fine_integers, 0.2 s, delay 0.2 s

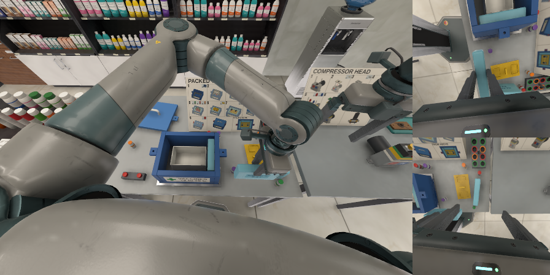R 432 -337 328, 0 0 -100, 0 -100 0, 128. L 324 -139 215, 0 0 -100, 99 14 0, 32. Base. Camera 123 8 694, 52 10 -85, 18 -98 0
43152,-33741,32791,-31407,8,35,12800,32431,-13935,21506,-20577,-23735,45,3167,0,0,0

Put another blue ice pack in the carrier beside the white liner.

43194,-33660,32795,-31415,9,36,12800,37234,-2043,26381,-20578,-23752,39,2159,9,-2,-2
